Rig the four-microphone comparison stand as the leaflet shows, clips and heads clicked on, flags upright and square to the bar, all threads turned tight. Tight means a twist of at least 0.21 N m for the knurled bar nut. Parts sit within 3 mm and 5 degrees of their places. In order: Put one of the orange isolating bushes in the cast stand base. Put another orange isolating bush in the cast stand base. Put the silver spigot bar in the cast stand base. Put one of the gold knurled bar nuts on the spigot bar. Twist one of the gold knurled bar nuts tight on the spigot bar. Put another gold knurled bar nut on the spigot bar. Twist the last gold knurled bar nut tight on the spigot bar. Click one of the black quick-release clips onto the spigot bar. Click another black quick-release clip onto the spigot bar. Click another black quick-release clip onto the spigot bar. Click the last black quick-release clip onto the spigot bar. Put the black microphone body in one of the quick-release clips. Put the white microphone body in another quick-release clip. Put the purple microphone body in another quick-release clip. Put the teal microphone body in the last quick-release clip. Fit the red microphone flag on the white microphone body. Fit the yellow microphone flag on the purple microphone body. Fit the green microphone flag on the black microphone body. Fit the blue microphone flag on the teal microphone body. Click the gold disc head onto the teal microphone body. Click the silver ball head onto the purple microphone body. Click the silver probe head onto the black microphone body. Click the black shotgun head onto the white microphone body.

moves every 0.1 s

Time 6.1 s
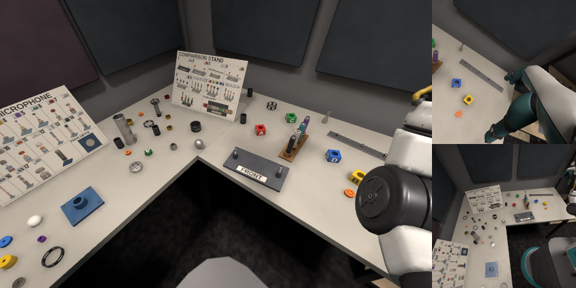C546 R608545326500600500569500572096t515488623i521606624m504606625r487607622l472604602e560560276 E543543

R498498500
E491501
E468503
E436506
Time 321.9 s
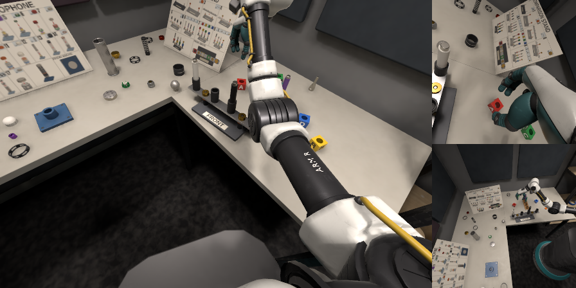C555 R526582409499600499462500593039t515520624i524574626m507573625r490540566l479539559e535576321 E482548

R562499504500510499500
R561500504500510499500
R561500504500510499500
R561501503501510499500
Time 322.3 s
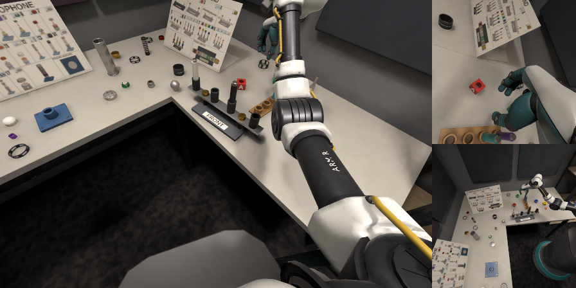C555 R549582411499600499474501597039t515520624i524574626m507573625r490540566l479539559e548575321 E482548

R562503503501510499500
R557512503500509500500
R550524503500508500500
R536533502500506500500
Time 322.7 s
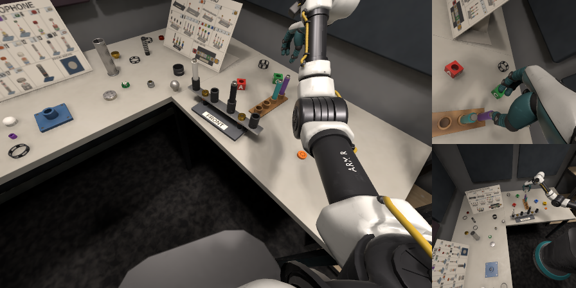C555 R571587413499600499486501599039t515520624i524574626m507573625r490540566l479539559e559573320 E482548

R519534500501504499500
R506523499
R499511498
R499501498
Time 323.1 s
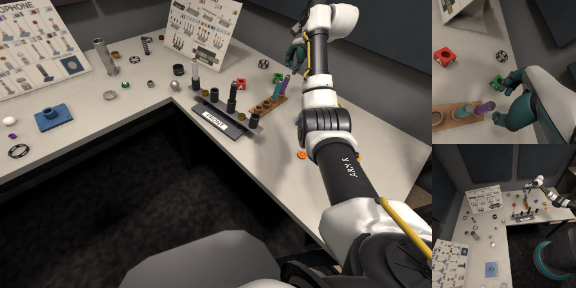C555 R577597413500600500490500599039t515520624i524574626m507573625r490540566l479539559e562578317 E482548

hold
hold
R499508498
R499518497
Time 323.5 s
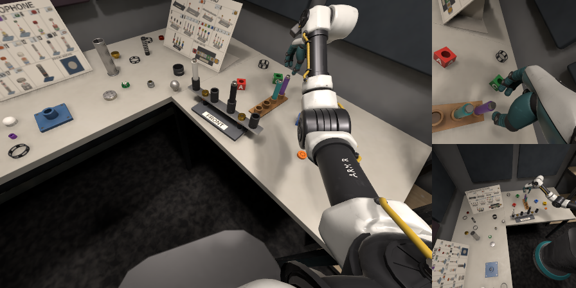C555 R577598413500600500490500599039t515520624i524574626m507573625r490540566l479539559e563579317 E482548

R499526497
R500525498
R499523498
R499520498
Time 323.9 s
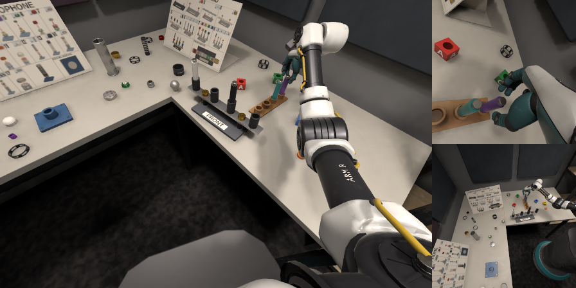C555 R577609413500600500490500599039t515520624i524574626m507573625r490540566l479539559e563584315 E482548

R499512498
R499504498
hold
hold
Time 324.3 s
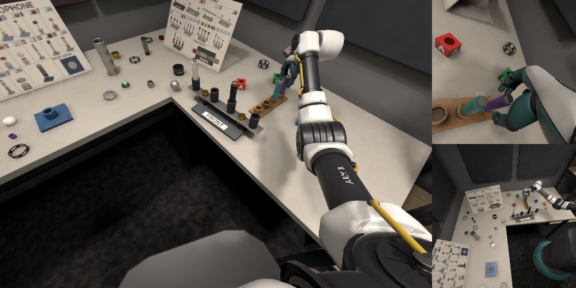C555 R576612413500600500489500599039t515520624i524574626m507573625r490540566l479539559e564586314 E482548

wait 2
Rt500505500i500493500m499495500
hold
Rt500505500i500493500m500495500
Rt500504500i499493500m500495500
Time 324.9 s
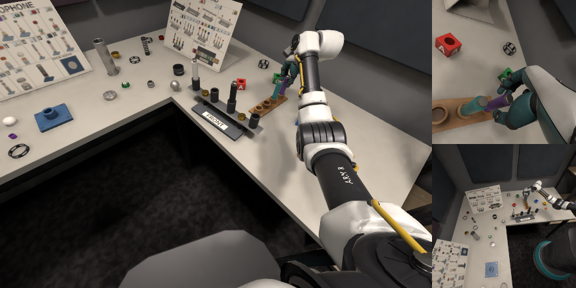C555 R576612413500600500489500599028t515525624i524567626m506569625r490540566l479539559e564586314 E482548

Rt500504500i500493500m500495500
Rt500504500i500493500m500495500
Rt500505500i500493499m500495500
Rt500505500i500493499m500495500
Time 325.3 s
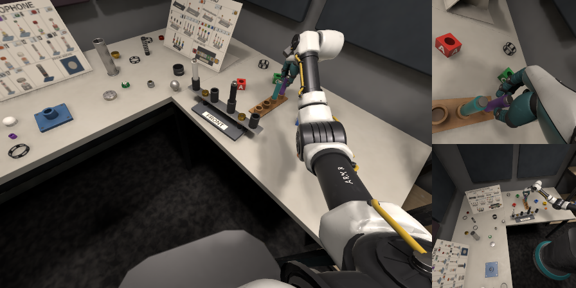C555 R576612413500600500489500599018t515528625i524560626m506563625r490540566l479539559e564586314 E482548

Rt501500500i499498499m500495500
Rt501503499i499498499m500499499
Rt501510497i499496498m500498498r500500499
Rt501517496i499493498m500496498r500500497l500500498
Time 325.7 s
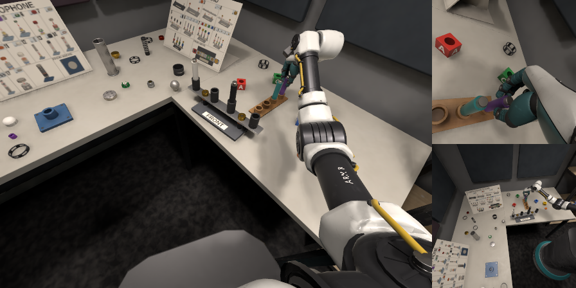C555 R576612413500600500489500599016t515529625i524559626m506561625r490540566l479539559e564586314 E482548

Rt501515496m500495498l501500497
R500495498t501513497i498492498r500500497
R500492498m500494497r500500497l501501497
R500484499r500500497
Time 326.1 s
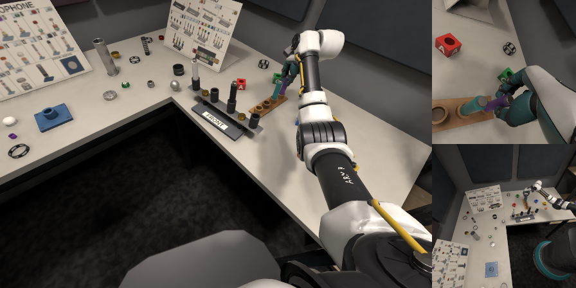C555 R577612412500600500489500599015t514530624i524558626m507561625r490540562l479539556e564586314 E482548

R499477499r500500497l500500498
R499468499500500500500m499494498r500500497l500500498
R499463498t502515496i498492497l500500498
R499455498t502516495i498491497m499493497r500501497l500501498
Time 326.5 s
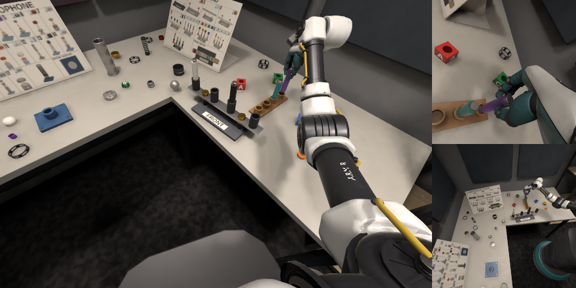C555 R576602413500600500490500599014t514530625i524558626m506561625r490540559l479539553e563581316 E482548

R497452497t503518494i498490496m500492496
R490447495500499500500l500501499
R482446493500498500500m500492497r499501499l500501499
R469451489500497500500
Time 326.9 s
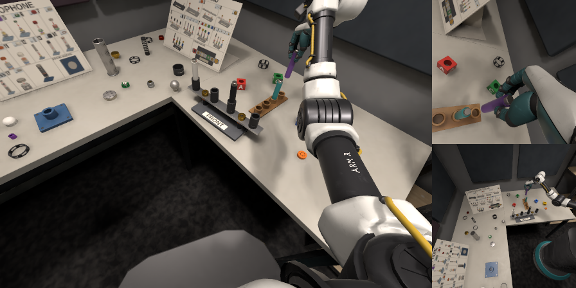C555 R573583412500600500489500599014t514530624i524558626m506560625r490541557l479541552e560572320 E482548

R458462485500496500500
R448476481500495500500r500502499l500501499
R445487480500494500500
R443495479499494500500
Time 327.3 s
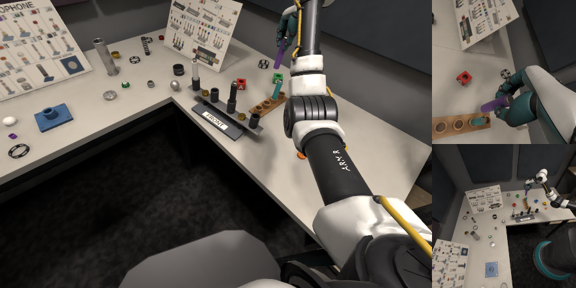C555 R556573406500600500483500598014t514531624i524558626m506561625r490543556l478542551e552574321 E482548

R443497479499494500500
R442498479499494500500
R442498479500494500500
R443498480500494500500
